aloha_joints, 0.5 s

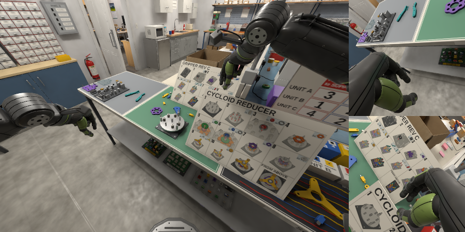R joints 116 43 -89 95 78 -87 58, 545 -202 1186, 1 0 -100, 99 -13 1, 19, tips 15 30 125, 24 64 126, 6 64 125, -10 40 66, -22 39 59. L joints 84 83 -74 126 66 -75 53, 433 345 1031, 1 0 -100, -99 -13 -1, 12, tips 15 -28 125, 15 -66 126, 6 -44 74, -10 -40 66, -21 -39 60. Torso joints 423. Base. Head 0 41. Camera 107 1 1400, 75 0 -66, 0 -100 0
[1.473, 1.441, -1.297, 2.197, 1.151, -1.308, 0.927, 0.12, 0.015, -0.028, 0.125, 0.015, -0.066, 0.126, 0.006, -0.044, 0.074, -0.010, -0.040, 0.066, -0.021, -0.039, 0.060, 2.024, 0.754, -1.552, 1.652, 1.370, -1.525, 1.016, 0.19, 0.015, 0.030, 0.125, 0.024, 0.064, 0.126, 0.006, 0.064, 0.125, -0.010, 0.040, 0.066, -0.022, 0.039, 0.059, 0.423, 0.000, 0.000, 0.000, 0.001, 0.721]

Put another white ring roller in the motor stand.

[1.474, 1.439, -1.296, 2.195, 1.152, -1.311, 0.926, 0.12, 0.015, -0.028, 0.125, 0.015, -0.065, 0.126, 0.006, -0.044, 0.073, -0.010, -0.040, 0.066, -0.021, -0.039, 0.059, 2.058, 1.044, -1.551, 1.721, 1.376, -1.563, 0.865, 0.19, 0.015, 0.030, 0.125, 0.024, 0.064, 0.126, 0.006, 0.064, 0.125, -0.010, 0.040, 0.066, -0.021, 0.039, 0.059, 0.422, 0.000, 0.000, 0.000, 0.003, 0.720]
